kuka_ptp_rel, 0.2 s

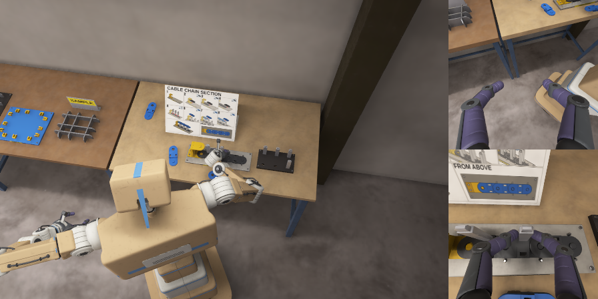R joints 5 37 -30 99 15 -68 145, 440 -428 76, 55 -38 -75, -54 -84 3, 20, tips 0 -16 145, 0 20 146. L joints 4 104 -60 128 4 4 150, 280 362 190, 48 -50 -72, -72 -70 0, 68, tips 0 43 146, 0 -42 147. Torso joints 666. Base. Camera -540 -95 1895, 47 -17 -87, -36 -93 -1

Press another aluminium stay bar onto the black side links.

R: PTP_REL {A1 -0.03, A2 0.04, A3 -0.03, A4 0.06, A5 0.06, A6 0.00, A7 0.01}
R: GRIP(39.5)
R: SET_thumb({thumb_x 0.0, thumb_y -9.0, thumb_z 1.0})
R: SET_index({index_x 0.0, index_y 6.3, index_z 0.0})
L: PTP_REL {A1 -0.02, A2 0.03, A3 -0.07, A4 0.02, A5 0.09, A6 0.01, A7 -0.05}
L: GRIP(68.9)
